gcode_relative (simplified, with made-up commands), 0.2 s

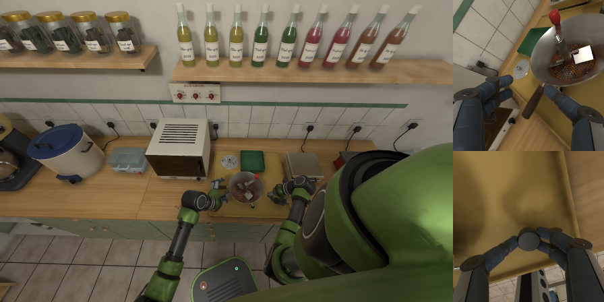R 328 -429 923, 0 0 -100, -65 -76 0, 23, tips 0 -21 144, 12 19 146, -12 18 146. L 455 -159 1063, 60 -61 -51, -73 -17 -67, 47, tips 0 32 145, 12 -31 146, -12 -31 146. Base. Camera 102 -30 1824, 58 -24 -78, -38 -92 0

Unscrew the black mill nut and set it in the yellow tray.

T1 G91 G1 X0.2 Y-0.5 Z-7.6 A0.0 B0.0 C0.0 S8.1
T1 M100 (thumb) 0.0 -6.4 3.4
T1 M100 (index) 0.0 5.9 2.9
T1 M100 (middle) 0.0 5.3 2.9
T2 G91 G1 X-6.5 Y-12.7 Z7.9 A-1.5 B5.6 C5.2 S46.9
